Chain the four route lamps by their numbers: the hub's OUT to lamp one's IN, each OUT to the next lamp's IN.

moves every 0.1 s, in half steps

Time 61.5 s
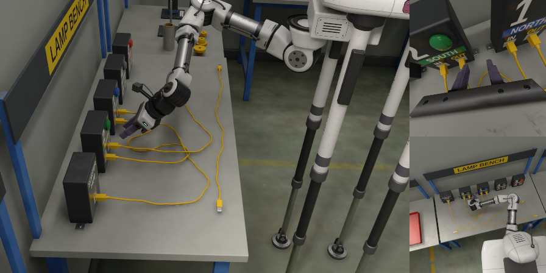C537 R449706532429570511514499599040e507632606

R537478620499542499500e534472561
R537482626499544499500e537476558
R536484627500544500500e540478557
R538488628500544500500e543482557
R540490628501544499500e543510569
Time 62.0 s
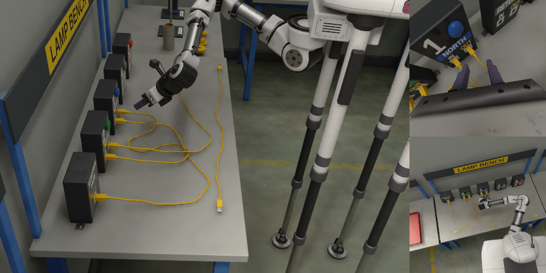C537 R459701566439570537552500586040e518626623

R540492628501546499500e545522570
R540496628500546500500
R540498628500544500500
R542500627501544499500
R543502625501544499500e556494545
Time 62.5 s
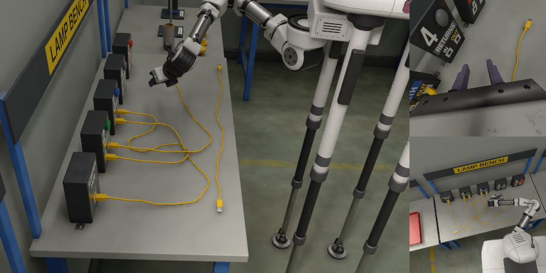C537 R470701601459570558582500557040e532628641

R543506625500544500500
R543506625500544500500
R543510622500544500500
R543514620500544500500e551492527
R543516617500542500500e546488520
